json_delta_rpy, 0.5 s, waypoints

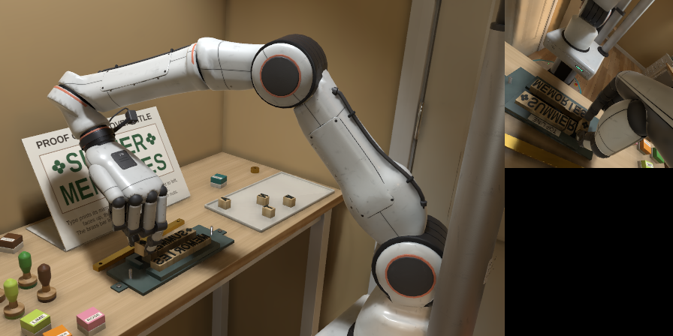R 507 196 62, -3 0 -100, -100 -6 3, 9, tips 21 45 176, 22 87 178, 9 64 89, -14 61 79, -31 59 72. Base. Camera -209 731 571, 60 -71 -37, -75 -66 5

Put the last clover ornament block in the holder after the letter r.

{"arm": {"position": {"x": 1.2, "y": 2.5, "z": -2.9}, "rotation": {"roll": -1.5, "pitch": 0.6, "yaw": -0.5}, "grip": 0.00, "thumb": {"thumb_x": 1.1, "thumb_y": 8.5, "thumb_z": -2.7}, "index": {"index_x": 1.3, "index_y": -8.5, "index_z": -2.7}, "middle": {"middle_x": -0.1, "middle_y": 0.0, "middle_z": -0.1}, "ring": {"ring_x": -0.2, "ring_y": 0.3, "ring_z": -0.4}, "little": {"little_x": 1.0, "little_y": 0.0, "little_z": 0.5}}, "base": {"forward": -0.1, "left": 0.1, "turn_left": 0.0}}
